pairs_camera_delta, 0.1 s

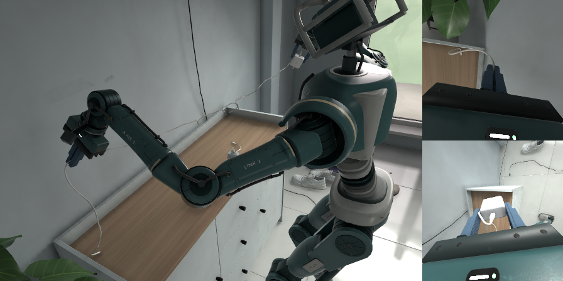R 428 -406 1472, -23 59 77, 89 44 -7, 53. L -371 55 805, -57 69 45, -69 -70 19, 3. Base. Camera 809, -8 -86 -50

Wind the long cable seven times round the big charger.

R: position x=+0 y=+0 z=+0 grip=-9 | L: position x=+0 y=+0 z=+0 grip=+1 | base forward=+0 left=+0 turn_left=+0.0
